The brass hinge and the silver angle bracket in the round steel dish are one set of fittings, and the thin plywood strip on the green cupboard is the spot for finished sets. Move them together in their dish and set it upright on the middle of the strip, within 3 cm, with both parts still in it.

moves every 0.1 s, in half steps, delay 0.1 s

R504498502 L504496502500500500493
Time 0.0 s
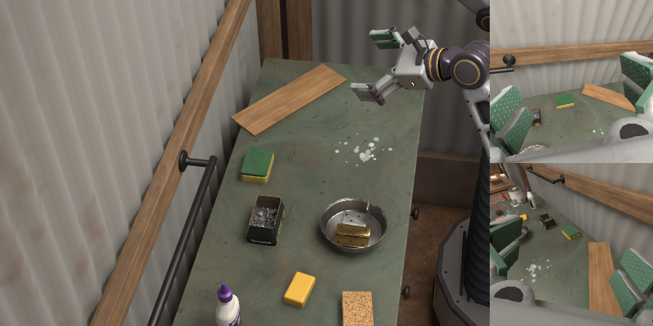C544 R553781689434533432442535574112e654839736 L543756575420534549538465586112e633817507

L505512493500496497500
L504536480499492490486
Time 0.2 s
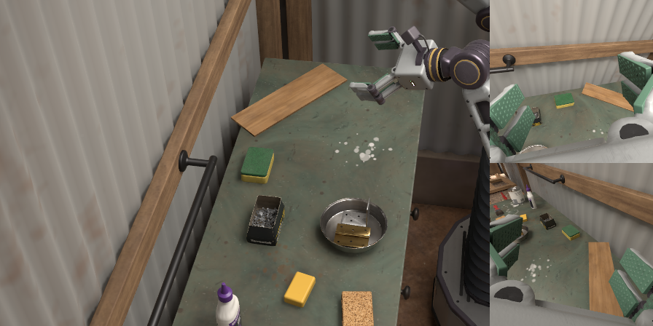C544 R553781689434533432442535574112e654839736 L543756575420534549537465586105e633817507

R501496501 L506562468501486483500
L508580458503482476485
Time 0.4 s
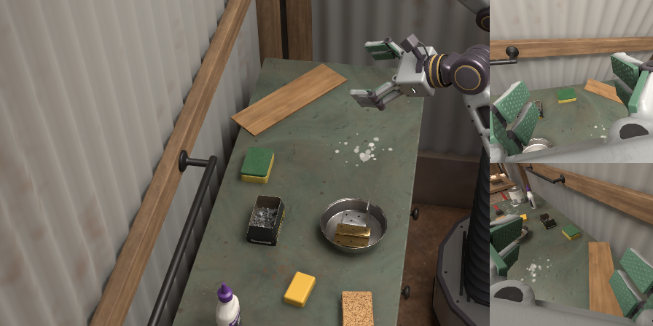C544 R553781689434533432442535574112e654839736 L543762572420538546532463587095e635819508

L511590452503480473500
L512594451501478475485
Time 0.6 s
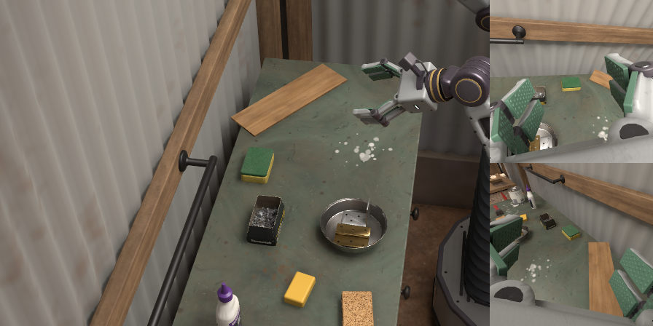C544 R553781689434533432442535574112e654839736 L544772567421545541522459589083e640824510

L514596453500478473500
L515596454501478472485
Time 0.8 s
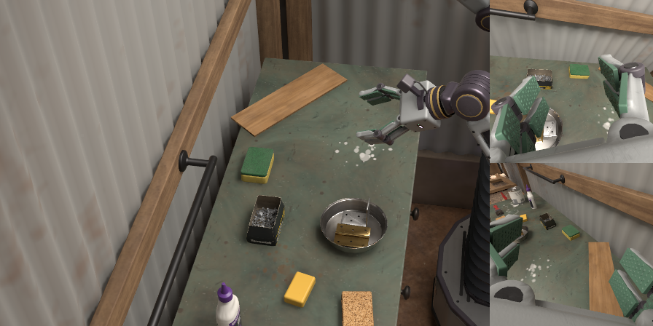C544 R553781689434533432442535574112e654839736 L545783561422552535511457590072e646828512

L516598453501478472500
L518598454501478472485
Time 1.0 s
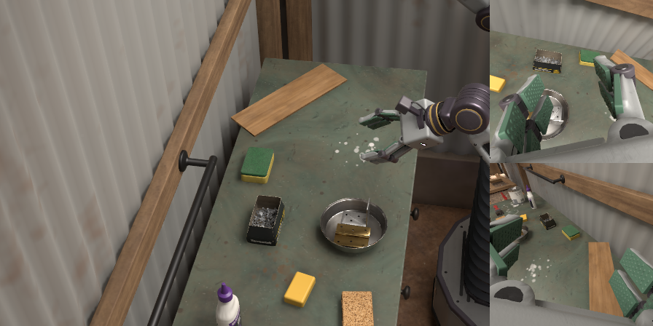C544 R553780689434533432442535574112e654839736 L546794556425560529499455590060e653831513

L521596454501478472500
L523596454501478472487
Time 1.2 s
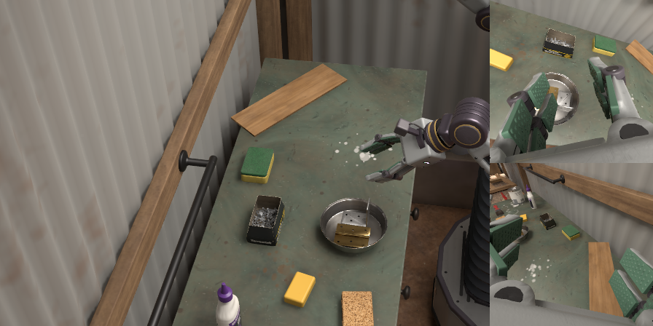C544 R553780689434533432442535574112e654839736 L548805551430567524487456589049e659833515

L523594457500480473500
L524590462500480473492
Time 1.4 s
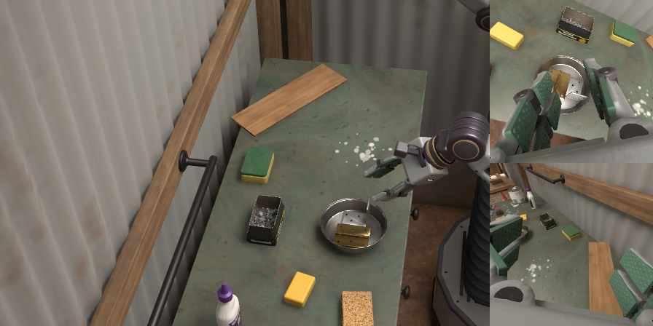C544 R553780689434533432442535574112e654839736 L550816545436574519475457587039e664834516

L521576467501482477500
L518558475501486483500
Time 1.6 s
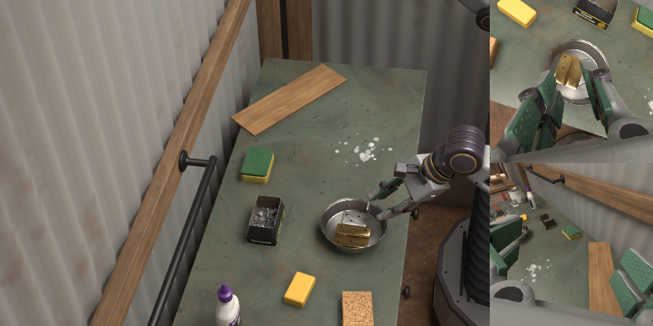C544 R553780689434533432442535574112e654839736 L553826541442580514465459584033e668834517

L513534485501492489500
hold
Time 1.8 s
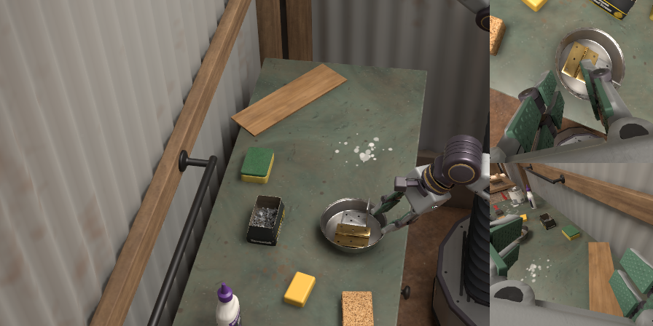C544 R553780689434533432442535574112e654839736 L554832539446583512459461583033e671834518

hold
hold
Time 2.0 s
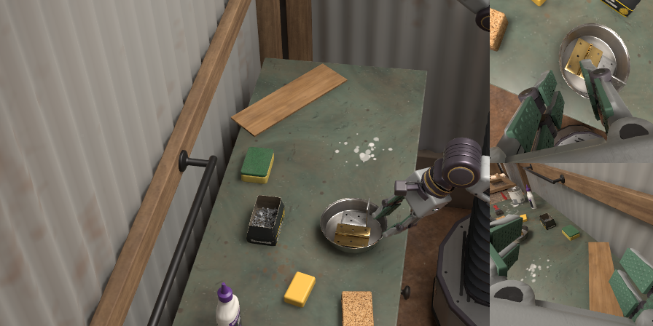C544 R553780689434533432442535574112e654839736 L555832538447584512458461582033e671834518

L501496501
hold
L503492503
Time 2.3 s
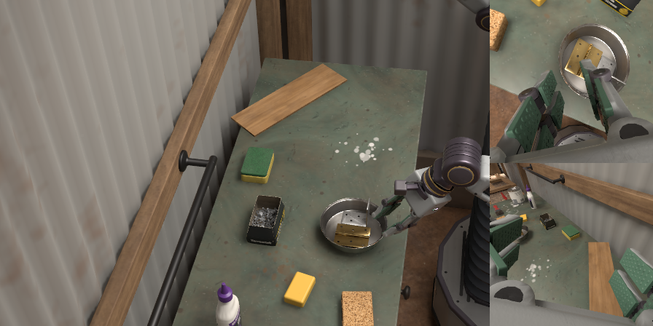C544 R553780689434533432442535574112e654839736 L555832538447584512458461582033e671834518

hold
hold
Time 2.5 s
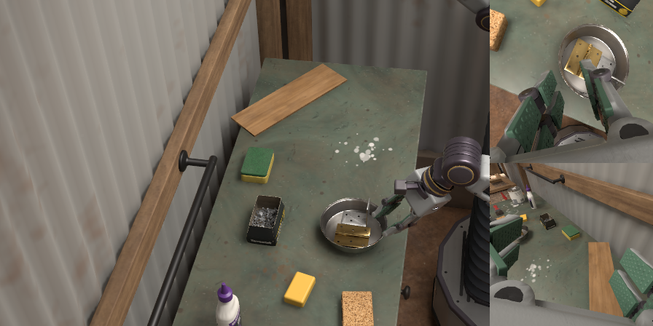C544 R553780689434533432442535574112e654839736 L555832539447584512458461582033e671834518

L500500500500500500497
L494516497
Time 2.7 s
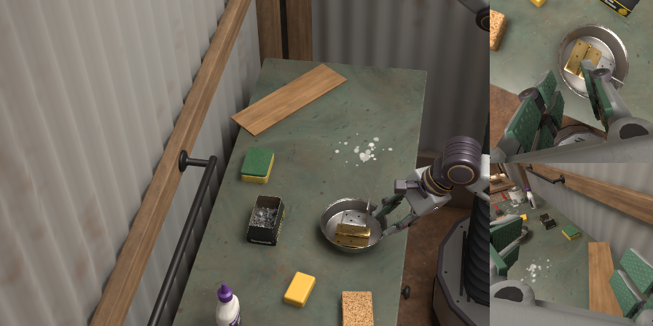C544 R553780689434533432442535574112e654839736 L555832539447584512458462582033e671834517

L486532494499500501493
L479546492
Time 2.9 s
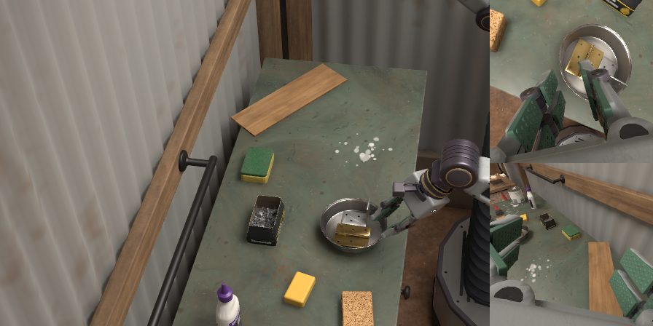C544 R553780689434533432442535574112e654839736 L553834538447584512458462582028e671834518

L476550495
L476548497
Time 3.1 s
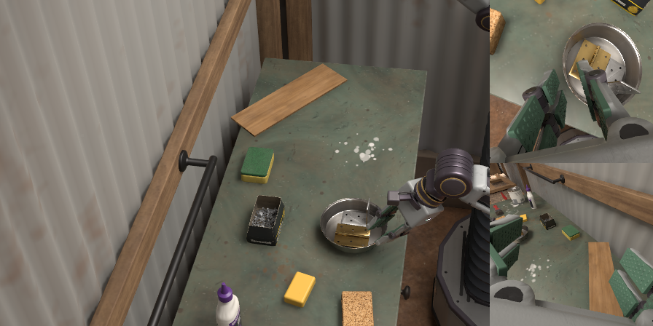C544 R553781689434533432442535574112e654839736 L551840537447584512458462583026e672835518

L477540502
L483532505500498500500
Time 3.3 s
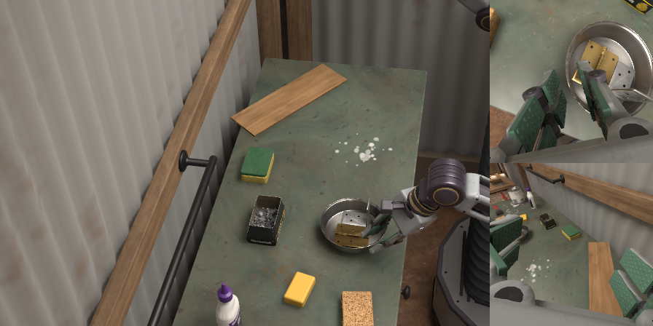C544 R553781689434533433442535574112e654839736 L548846537447584512458462583026e671835519

L487522504
L494510503
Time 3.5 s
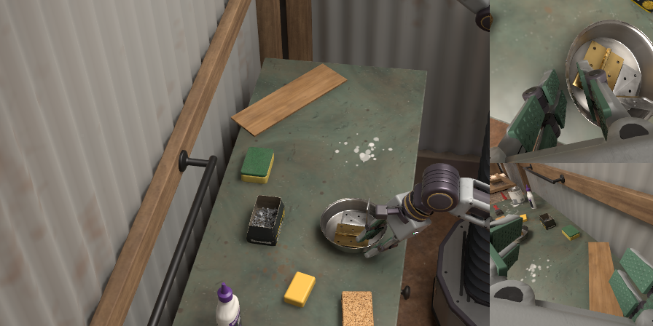C544 R553781689434533432442535574112e654839736 L546849537447584511458462582026e670836519

hold
hold
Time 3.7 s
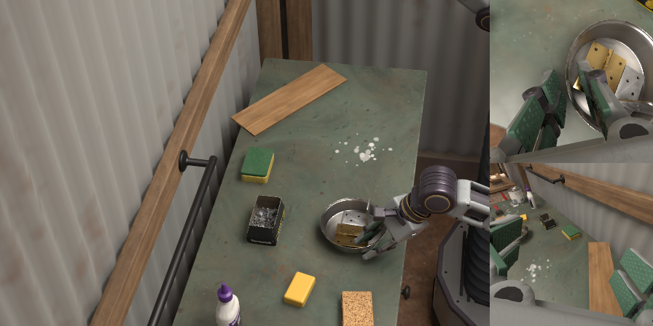C544 R553780689434533432442535574112e654839736 L545850537447584511458462582026e670836519

L501496501499500501474
hold
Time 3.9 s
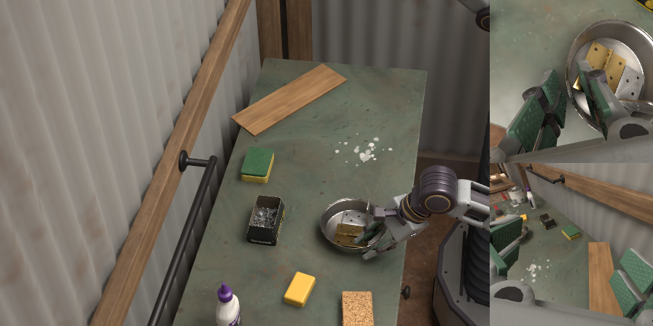C544 R553780689434533432442535574112e654839736 L545850537447584511458462582026e670836519

L501496501500500500500
L503496500
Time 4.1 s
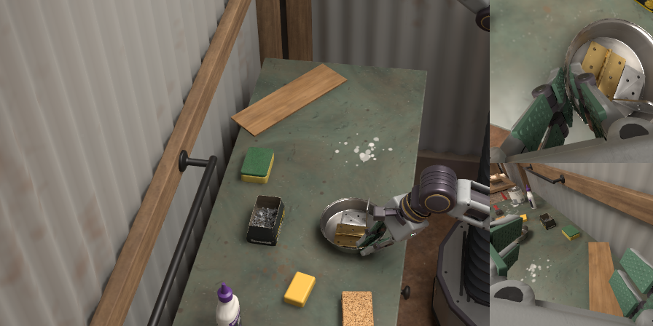C544 R553781689434533432442535574112e654839736 L545851537447584511458463583008e670836519

hold
hold
hold
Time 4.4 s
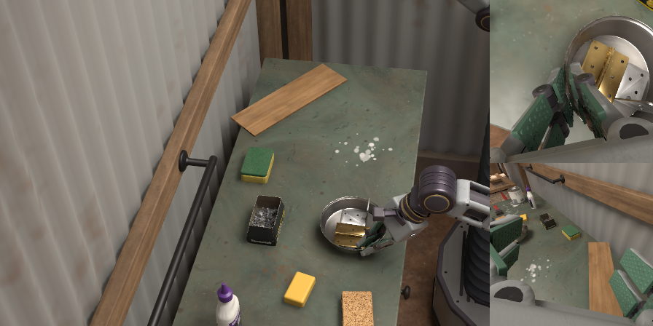C544 R553781689434533432442535574112e654839736 L545851537447584511458463583008e670836519

hold
L504490502
hold
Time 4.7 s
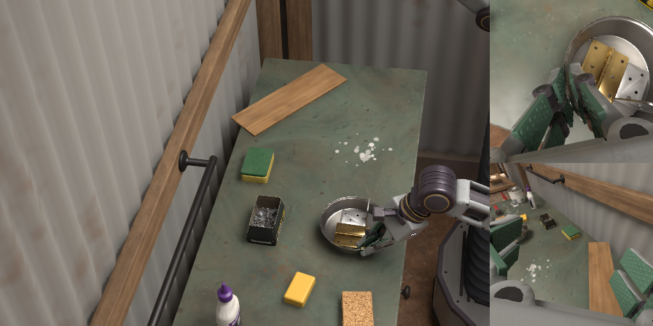C544 R553780689434533432442535574112e654839736 L545851537447584510458463583008e670836519

hold
hold
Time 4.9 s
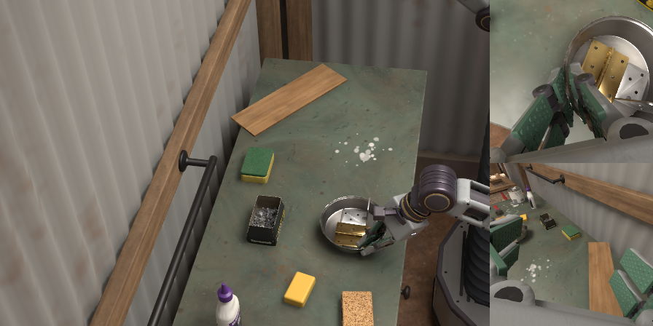C544 R553780689434533432442535574112e654839736 L545850537447584510458463583008e670836519

L503482500
L503468500
L504454502
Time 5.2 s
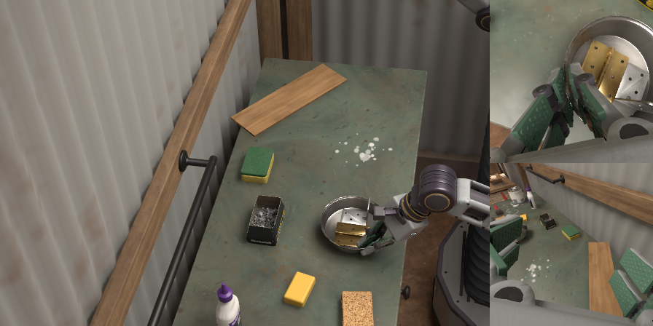C544 R553781689434533432442535574112e654839736 L545849537447584510458463583008e669836519

L503446503
L503448503
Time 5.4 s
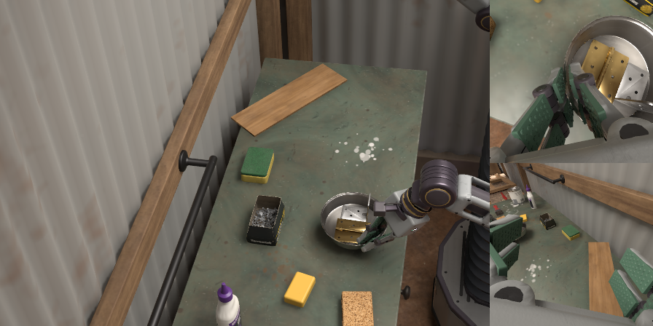C544 R553781689434533432442535574112e654839736 L545845537447584510458463583008e668835518

L503458500
L503474503
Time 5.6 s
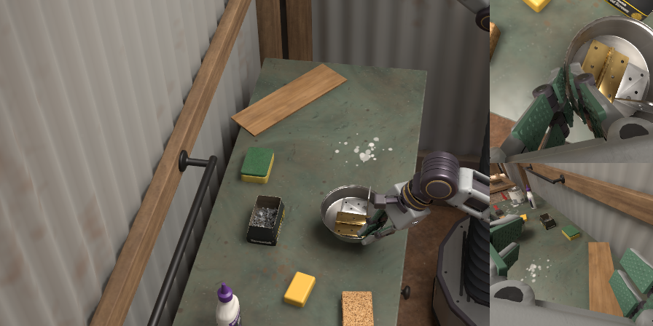C544 R553780689434533432442535574112e654839736 L545840537447584510458463583008e666834516

hold
hold
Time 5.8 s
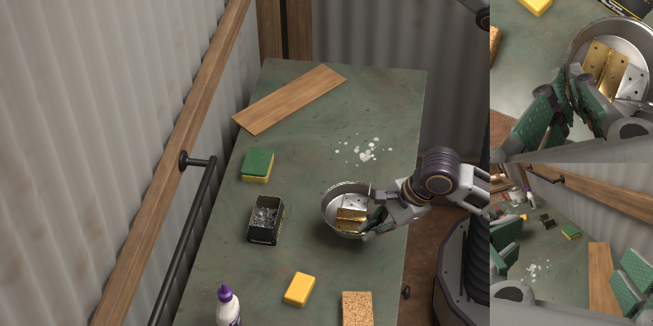C544 R553781689434533432442535574112e654839736 L545838537447584511458463583008e665833516

L503494500
hold
L504494502503500503500
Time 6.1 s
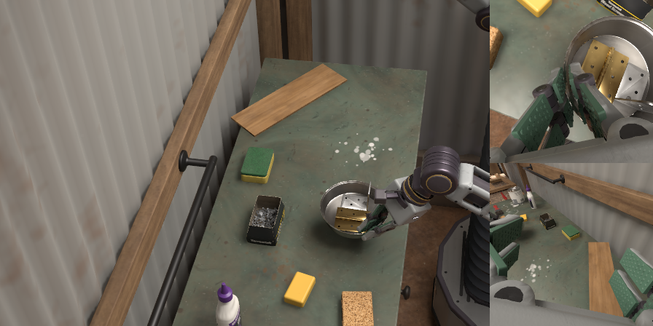C544 R553781689434533432442535574112e654839736 L545837537447584510458463583008e665833516

L499494514
L494492535501502501500
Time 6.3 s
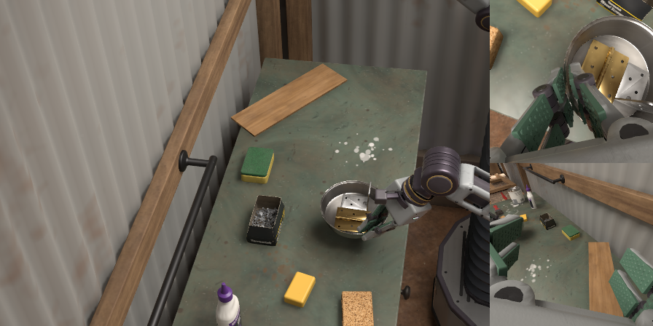C544 R553781689434533432442535574112e654839736 L545838537447584511458462582008e665834516

L487490560501504501500
L481492580501506501500
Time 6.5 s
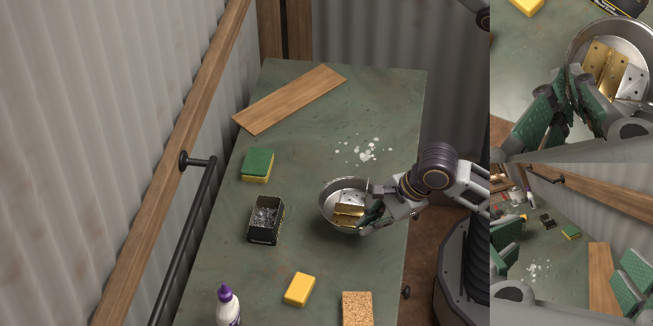C544 R553780689434533433442535574112e654839736 L544837542447584511458463583008e663834516

L476490595501506501500
L474490602501506501500e429502511
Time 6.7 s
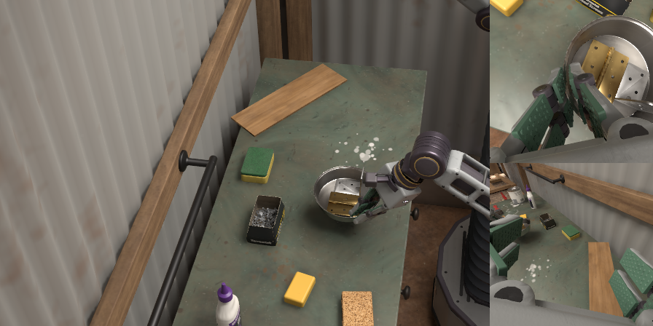C544 R553781689434533433442535574112e654839736 L541837551447584511460463584008e659833515

L475490604503506500500e425504519
L477490605503506500500e424504526
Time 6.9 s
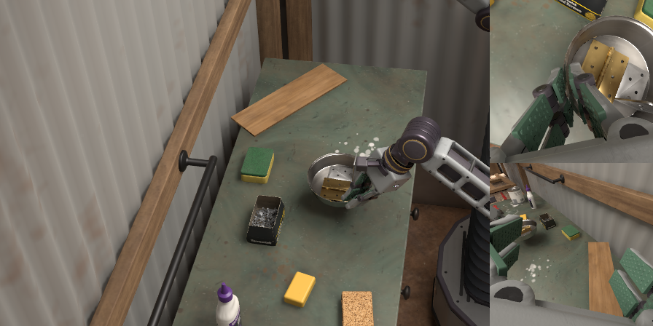C544 R553781689434533433442535574112e654839736 L538837563448584512461464585008e651833516

L475490606501506501500e422506536
L474492605501508501500e423510546
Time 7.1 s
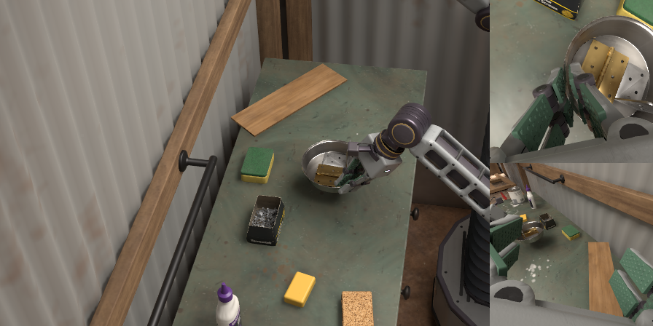C544 R553780689434533433442535574112e654839736 L535836574448585512463465586007e643833518

L474492605e427510553
L475490606504506502500e424496545
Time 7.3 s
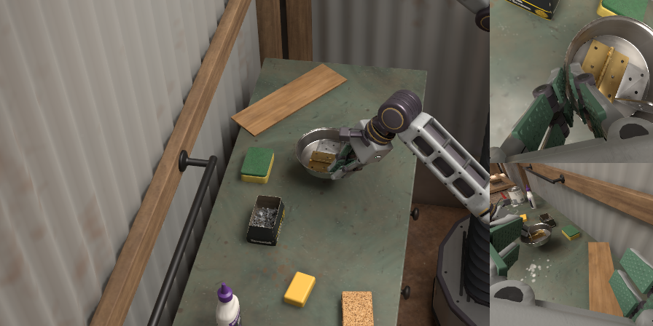C544 R553781689434533433442535574112e654839736 L531836585449585513465466587007e634834523

L475490606501508501500e423486540
L474492605e428490552
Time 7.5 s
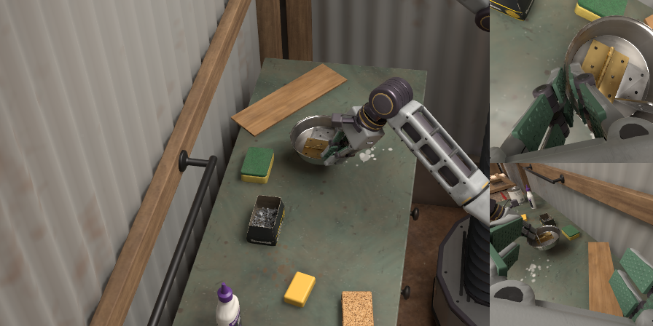C544 R553781689434533433442535574112e654839736 L528836596449585513466466588007e626834528

L474494605504506502500e431484552
L475494606504508502500e427472545
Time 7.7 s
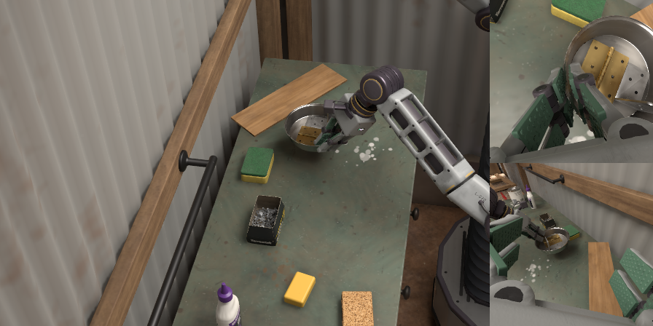C544 R553781689434533433442535574112e654839736 L525836608449585514468467589007e618833533

L474496605501506501500e428468549
L474496605503506500500e431466555
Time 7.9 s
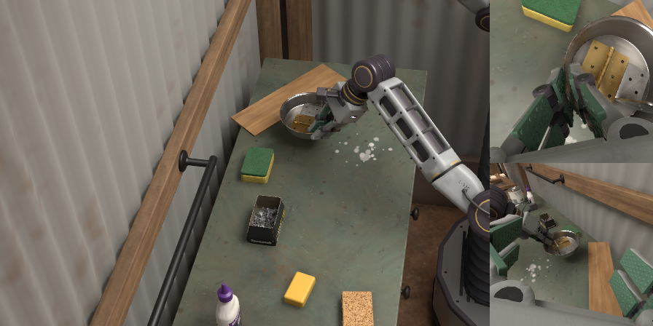C544 R553781689434533433442535574112e654839736 L522836619450585514470467590007e610830538

L474496605504506502500e439470564
L475496604504506502500e442468567
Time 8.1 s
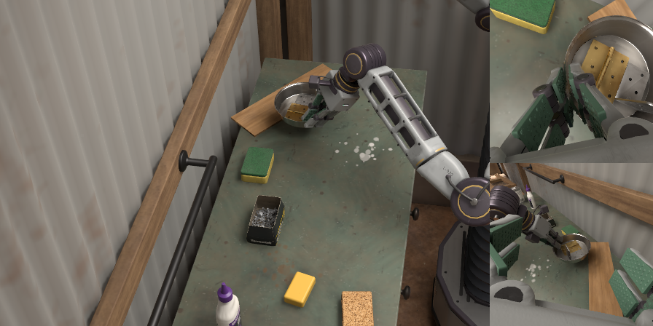C544 R553781689434533433442535574112e654839736 L518837630450586515471468590007e602826544

L477498605501506501500e450472576
L475500604501506501500e452468578
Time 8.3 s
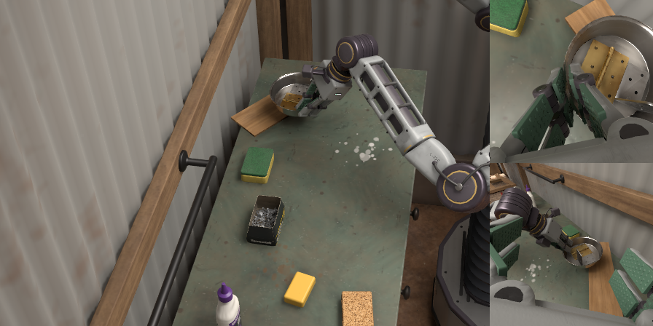C544 R553781689434533433442535574112e654839736 L515837642451586515473468591007e596823551

L479512592e463470566
L484526571504504502500e481484553
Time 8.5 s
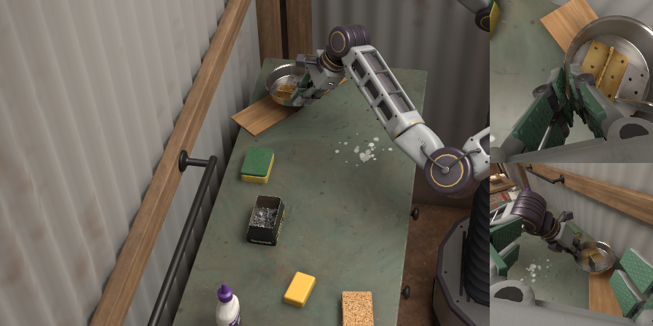C544 R553781689434533433442535574112e654839736 L512839653451586515474469592007e591819559

L491534543e491494532
L498532518e493492507
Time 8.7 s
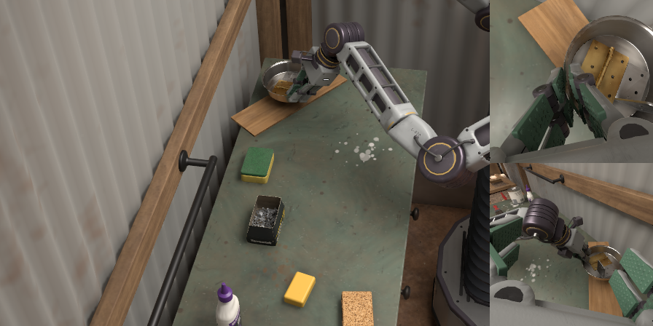C544 R553781690434533432442535574112e654839736 L511843660451586516475469592007e589817565

L503526503e495492494
L503516497
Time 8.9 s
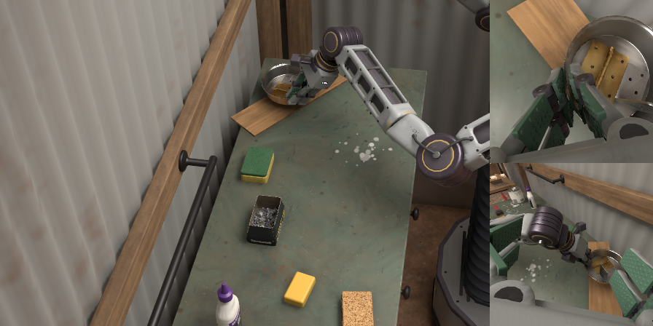C544 R553781690434533432442535574112e654839736 L510847661451586516475469592007e588816566

L503506497
hold
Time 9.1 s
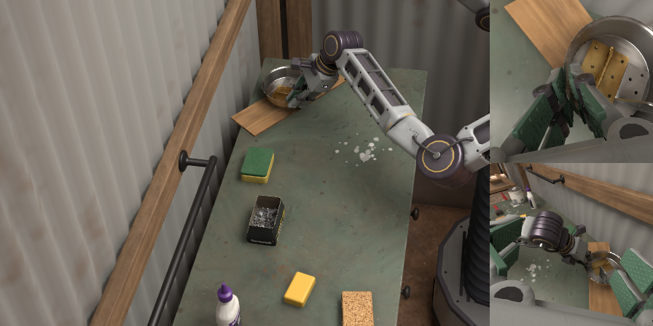C544 R553780689434533432442535574112e654839736 L510849661451585517476468592007e588816565

L503500500
hold
hold
